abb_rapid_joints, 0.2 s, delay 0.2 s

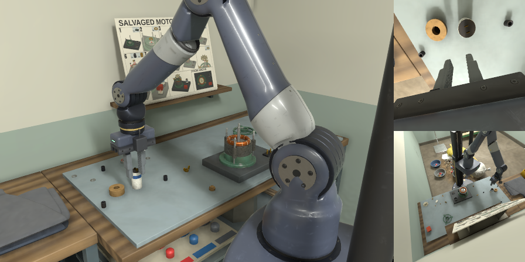R joints 5 40 89 0 52 14, 513 -40 94, 0 0 -100, -33 -94 0, 28. Torso joints 534. Base. Camera -30 577 514, 46 -82 -35, -87 -49 0
MoveAbsJ [5.1,39.6,88.7,-0.1,51.6,14.5], vmax, fine, tool0;
g_MoveTo 27.7;
Set_torso [534.5];
Set_base [0.0,0.0,0.0];

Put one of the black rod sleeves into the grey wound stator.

MoveAbsJ [-3.8,47.5,80.8,-0.1,51.6,23.4], vmax, fine, tool0;
g_MoveTo 30.7;
Set_base [0.0,0.1,0.0];
